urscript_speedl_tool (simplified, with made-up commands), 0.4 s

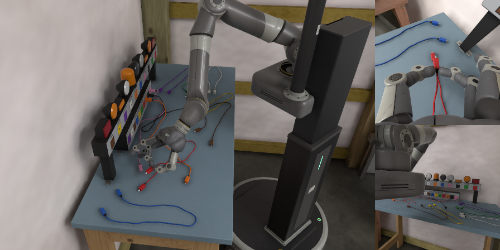R -135 860 888, -60 67 -43, -67 -12 73, 6, tips 0 -17 159, 30 94 176, 0 12 161, -30 95 176. Base. Camera 1778, 0 60 80, 100 0 0

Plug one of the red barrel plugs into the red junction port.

speedl(in_tool([-0.075, 0.193, -0.120, -0.21, -0.19, 0.35]), a=5)
rq_move(255)
set_thumb([0.000, 0.007, -0.005])
set_index([0.000, 0.000, 0.000])
set_middle([0.000, -0.012, -0.010])
set_ring([0.000, 0.000, 0.000])
set_base([0.000, 0.000, 0.000])
